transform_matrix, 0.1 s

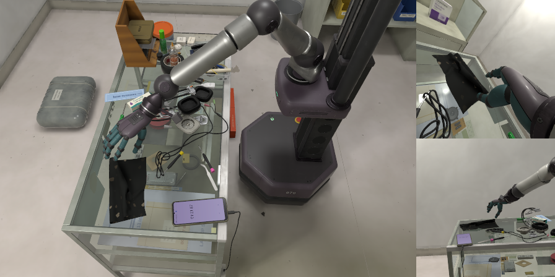R 666 441 817, 23 22 -95, 67 67 32, 64, tips 22 35 125, 21 104 125, 4 123 122, -14 121 116, -35 111 98. Camera 386 966 1631, 3 -58 -81, -100 -6 0
matrix: -0.703 0.672 0.234 0.666 0.711 0.666 0.224 0.441 -0.006 0.324 -0.946 0.817; gripper: 0.064; thumb: 0.022 0.035 0.125; index: 0.021 0.104 0.125; middle: 0.004 0.123 0.122; ring: -0.014 0.121 0.116; little: -0.035 0.111 0.098

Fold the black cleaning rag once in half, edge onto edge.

matrix: -0.831 0.528 0.177 0.693 0.557 0.790 0.256 0.412 -0.005 0.311 -0.950 0.806; thumb: 0.022 0.034 0.125; index: 0.021 0.106 0.124
